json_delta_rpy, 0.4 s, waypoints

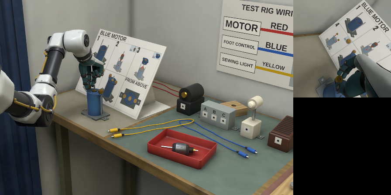R 669 -270 978, 0 -1 -100, 98 -22 0, 17, tips 15 30 124, 24 62 126, 6 62 125, -10 40 66, -21 39 59. Base. Camera -664 -590 1477, 92 7 -38, 8 -100 2

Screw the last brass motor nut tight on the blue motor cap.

{"arm": {"position": {"x": 0.6, "y": -0.4, "z": 0.1}, "rotation": {"roll": 0.4, "pitch": -0.1, "yaw": 6.7}, "grip": 0.00, "thumb": {"thumb_x": 0.3, "thumb_y": 2.8, "thumb_z": -0.2}, "index": {"index_x": 0.2, "index_y": -3.5, "index_z": -0.3}, "middle": {"middle_x": 0.0, "middle_y": -5.6, "middle_z": 0.1}, "ring": {"ring_x": 0.0, "ring_y": 0.1, "ring_z": 0.6}, "little": {"little_x": 0.3, "little_y": -0.1, "little_z": 0.8}}, "base": {"forward": 0.1, "left": -0.2, "turn_left": 0.0}}
